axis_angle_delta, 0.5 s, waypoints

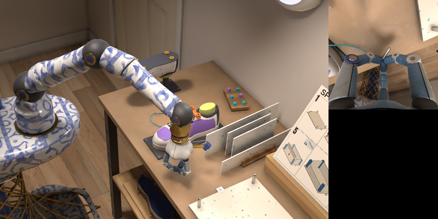R 436 -437 57, 0 0 -100, -81 -59 0, 1, tips 0 -11 132, 9 5 132, -3 3 133. Base. Camera -128 -1460 1313, 34 69 -65, 90 -43 2

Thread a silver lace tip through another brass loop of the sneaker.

position: 1.3 0.7 1.9; rotation: 0.00 0.00 1.00 11.0; gripper: 0.0; thumb: 0.0 0.3 -0.2; index: -0.4 -0.2 -0.2; middle: 0.4 -0.3 -0.3
base: 0.0 0.0 0.0
